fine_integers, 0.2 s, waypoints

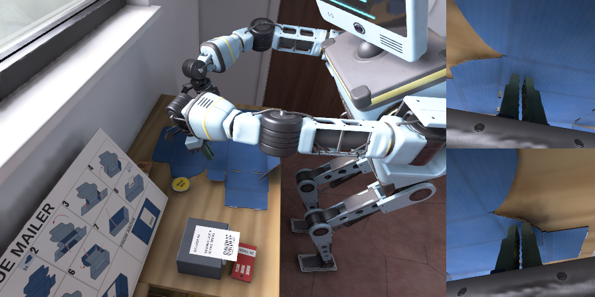R 568 -140 42, -40 7 -91, -9 -99 -4, 5. L 588 85 42, -41 0 -91, -10 -99 4, 6. Base. Camera 569 749 719, -3 -72 -70, -100 0 4
56769,-14013,4224,-30159,1293,6391,537,58760,8528,4249,30478,-1711,-6457,591,0,0,0

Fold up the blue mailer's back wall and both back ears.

56786,-13986,4194,-30171,1300,6348,37,58781,8510,4231,30478,-1703,-6445,48,-12,-8,0
